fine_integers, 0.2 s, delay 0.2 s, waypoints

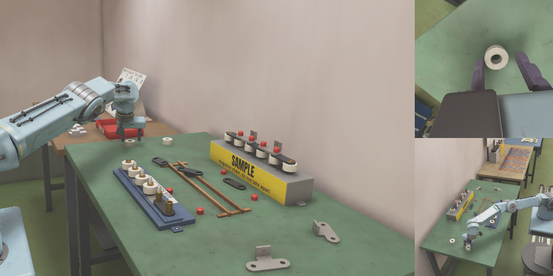R 583 568 33, 7 28 -96, 96 -27 -1, 51. Base. Camera 133 -800 454, 50 82 -28, 86 -50 5
58315,56826,3261,-23485,-17716,-3358,5102,0,0,0

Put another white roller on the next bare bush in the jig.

58315,56825,2061,-23484,-17718,-3353,5101,19,101,1
